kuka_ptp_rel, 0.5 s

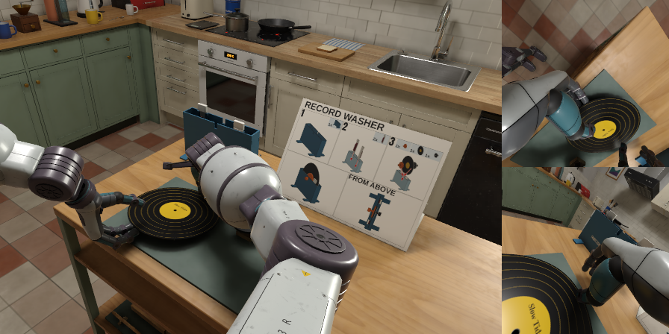R joints 85 -9 -87 55 43 -40 37, 793 400 40, 15 14 -98, 73 65 20, 46, tips 21 25 153, 30 91 155, 5 91 155. L joints 81 87 -93 131 51 -52 -133, 543 402 70, 88 -15 -46, 45 -8 89, 52, tips 21 -22 153, 30 -94 155, 6 -94 154. Torso joints 529. Base. Camera 138 -236 698, 68 48 -55, 60 -80 5

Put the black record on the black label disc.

R: GRIP(48.3)
L: PTP_REL {A1 0.68, A2 -2.78, A3 1.52, A4 -2.62, A5 2.19, A6 -1.36, A7 -1.10}
L: GRIP(52.1)
